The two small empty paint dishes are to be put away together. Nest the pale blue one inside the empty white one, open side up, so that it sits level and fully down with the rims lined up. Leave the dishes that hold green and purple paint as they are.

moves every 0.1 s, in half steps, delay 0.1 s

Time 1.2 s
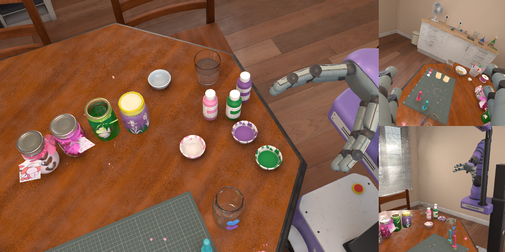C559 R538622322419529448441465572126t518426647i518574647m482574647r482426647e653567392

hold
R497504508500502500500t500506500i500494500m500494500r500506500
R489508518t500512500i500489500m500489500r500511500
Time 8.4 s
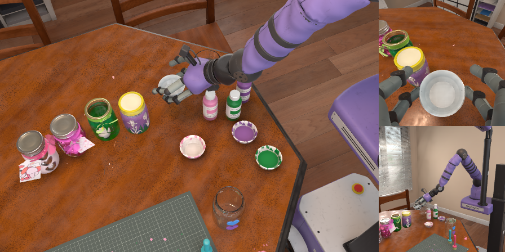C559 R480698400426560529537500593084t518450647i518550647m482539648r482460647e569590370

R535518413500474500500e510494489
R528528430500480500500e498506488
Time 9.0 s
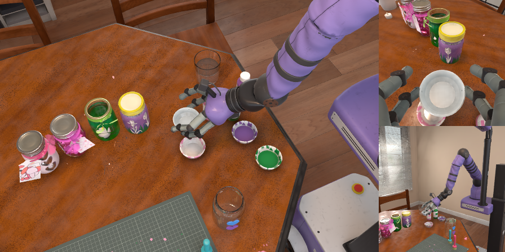C559 R488706381422560515519500598084t518450647i518550647m482539648r482460647e568591367

Re498502500
hold
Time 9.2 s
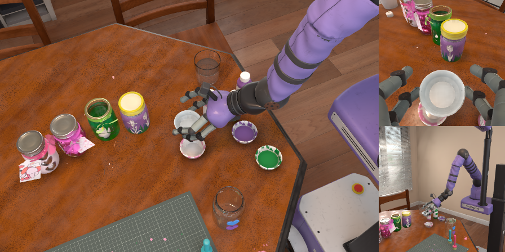C559 R488706381421560515519500598084t518450647i518550647m482539648r482460647e568591367

R500500500
R500500500
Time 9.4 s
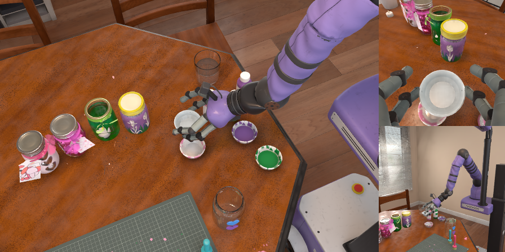C559 R488706381421560515519500598084t518450647i518550647m482539648r482460647e568591367

R503508494
R504516487500498500500
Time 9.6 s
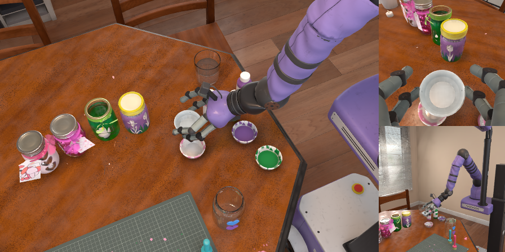C559 R488707380421560515519500598084t518450647i518550647m482539648r482460647e568592367

R507530481
R510540479500496500500
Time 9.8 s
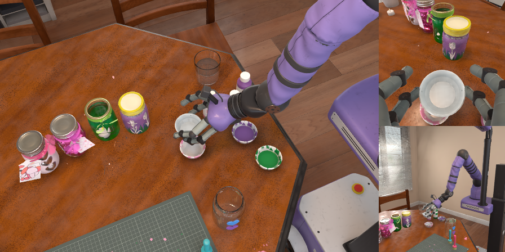C559 R489710378421560514518500598084t518450647i518550647m482539648r482460647e566594366

R507544481500496500500
R504544487500496500500
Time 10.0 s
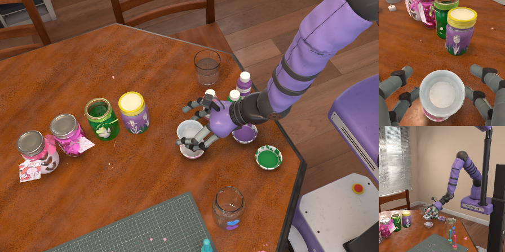C559 R490715376421560513516500599084t518450647i518550647m482539648r482460647e563598365

R504542490
R503538496
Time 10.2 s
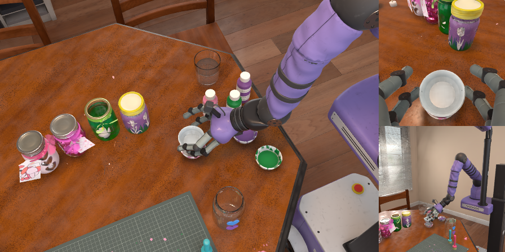C559 R490720375421560512515500599084t518450647i518550647m482539648r482460647e560601364

R500530498e483526491
R500522498
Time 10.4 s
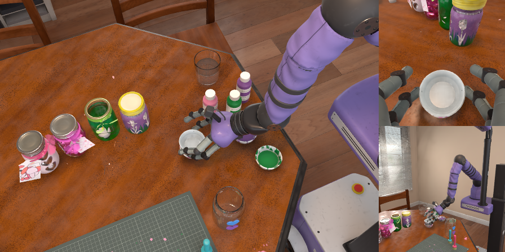C559 R490723375421560512515500599084t518450647i518550647m482539648r482460647e558605363

R502516498
R502512500
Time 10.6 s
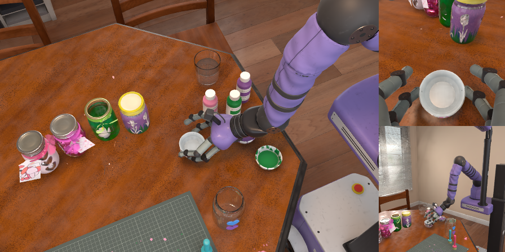C559 R490725375421560512515500599084t518450647i518550647m482539648r482460647e557606363

hold
hold
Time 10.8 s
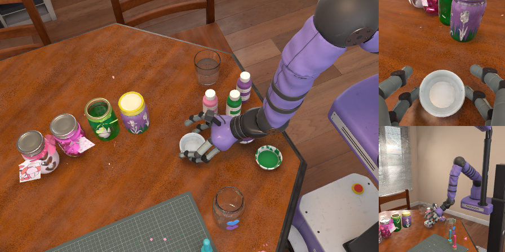C559 R490726375421560512515500599084t518450647i518550647m482539648r482460647e556607363

hold
Rm500508500r500492500
hold
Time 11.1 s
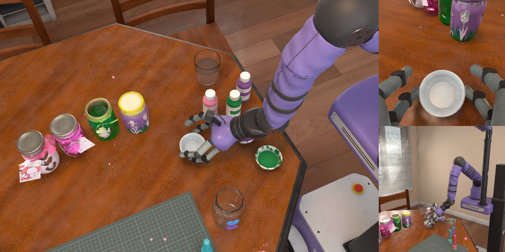C559 R490726375421560512515500599084t518450647i518550647m482539648r482460647e556607363

Rm500509500r500491500
Rm500508500r500491500
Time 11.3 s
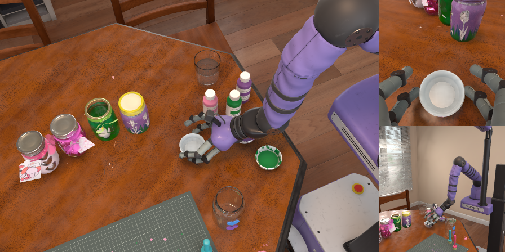C559 R490726375421560512515500599084t518450647i518550647m482545648r482454648e556607363

R500500500m500505499r500495499
Rr500498499
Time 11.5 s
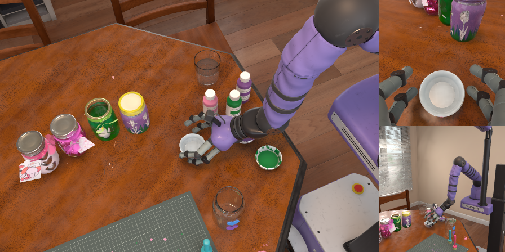C559 R490726375421560512515500599084t518450647i518550647m482549648r482450648e556607363

hold
hold
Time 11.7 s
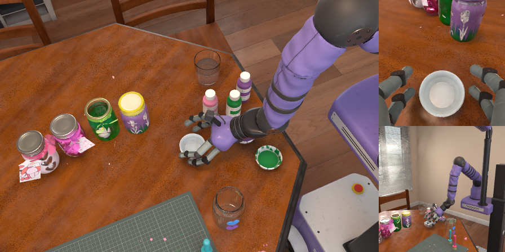C559 R490726375421560512515500599084t518450647i518550647m482551647r482449647e556607363

hold
R500488500
R502476500
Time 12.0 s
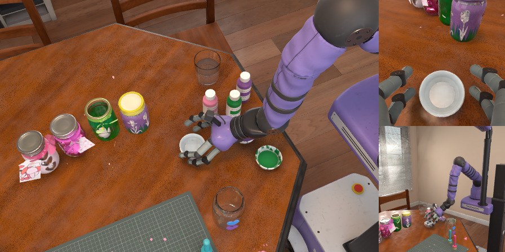C559 R490725375421560512515500599084t518450647i518550647m482551647r482449647e557606363

R506462499
R511450498
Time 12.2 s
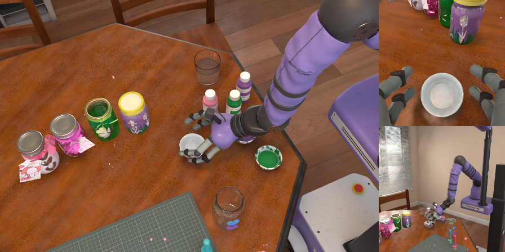C559 R491723375421560512515500599084t518450647i518550647m482551647r482449647e558605363

R519436497
R529430497e555438497
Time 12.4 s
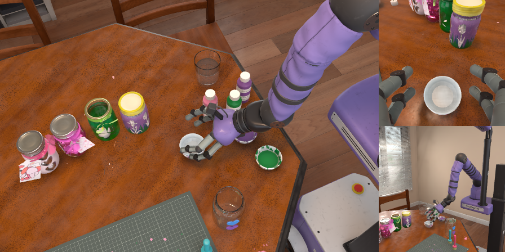C559 R493715374421560512515500599084t518450647i518550647m482551647r482449647e564597364

R535436496
R537452494
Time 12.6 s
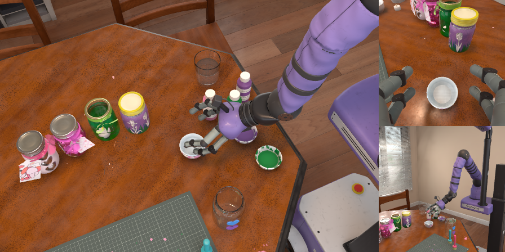C559 R497707374421560512515500599084t518450647i518550647m482551647r482449647e570590364

R529468495
R519480495
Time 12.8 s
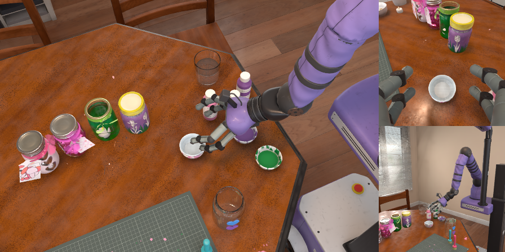C559 R500704373421560512515500599084t518450647i518550647m482551647r482449647e574586364

R509492497
R504498501
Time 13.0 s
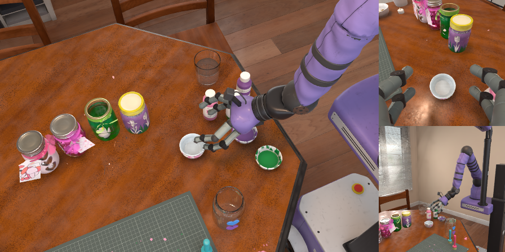C559 R501703373421560512515500599084t518450647i518550647m482551647r482449647e576585364

hold
hold
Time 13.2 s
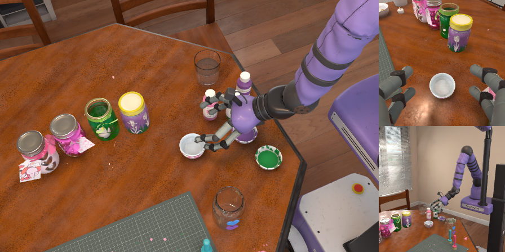C559 R501702373421560512515500599084t518450647i518550647m482551647r482449647e576585364

hold
hold
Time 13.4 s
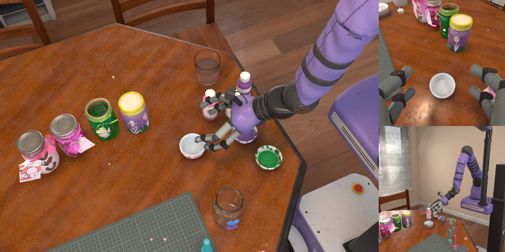C559 R501702373421560512515500599084t518450647i518550647m482551647r482449647e576585364

hold
hold
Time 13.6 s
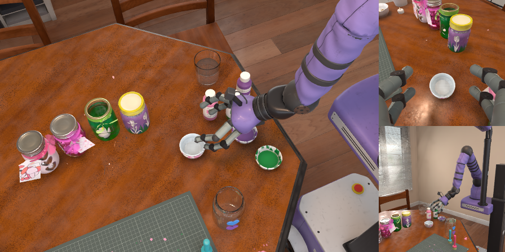C559 R501702373421560512515500599084t518450647i518550647m482551647r482449647e576585364

hold
hold
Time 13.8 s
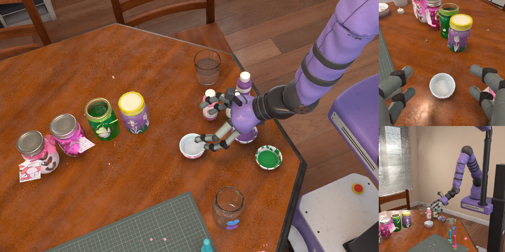C559 R501702373421560512515500599084t518450647i518550647m482551647r482449647e576585364

done
